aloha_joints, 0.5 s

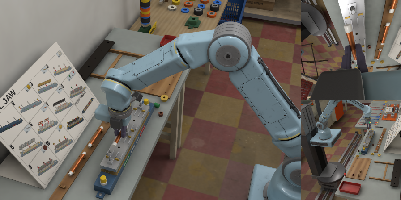R joints 4 34 12 93 -25 63 -97, 599 34 142, 0 0 -100, 100 0 0, 11. Torso joints 505. Base. Camera 237 784 1003, 25 -71 -66, -94 -33 0
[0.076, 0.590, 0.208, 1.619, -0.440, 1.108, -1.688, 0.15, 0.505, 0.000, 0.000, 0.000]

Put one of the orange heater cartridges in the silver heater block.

[0.082, 0.646, 0.200, 1.689, -0.418, 0.958, -1.631, 0.08, 0.505, 0.000, 0.000, 0.000]
